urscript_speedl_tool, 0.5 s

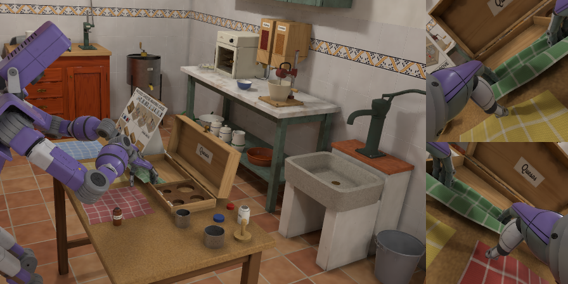R -241 851 1694, 0 100 0, 87 0 49, 73, tips 15 3 124, 21 91 126, 4 91 125, -12 90 121. L -319 852 1857, 2 100 1, -87 2 -49, 72, tips 15 -3 124, 21 -90 125, 4 -91 125, -13 -91 121. Base. Camera 877, 3 35 93, 100 -8 0

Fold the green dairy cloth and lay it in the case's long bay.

speedl(in_tool([0.000, 0.014, -0.001, 0.00, 0.00, 0.00]), a=5) # right
rq_move(168) # right
set_thumb([0.000, 0.029, 0.000]) # right
set_index([0.000, -0.033, 0.000]) # right
set_middle([0.001, -0.029, 0.000]) # right
set_ring([0.000, -0.029, 0.000]) # right
speedl(in_tool([0.000, -0.015, 0.002, 0.12, 0.00, 0.00]), a=5) # left
rq_move(156) # left
set_thumb([0.001, -0.024, -0.002]) # left
set_index([0.000, 0.021, -0.001]) # left
set_middle([0.000, 0.017, -0.001]) # left
set_ring([0.000, 0.018, 0.000]) # left
set_base([0.000, 0.000, 0.000])
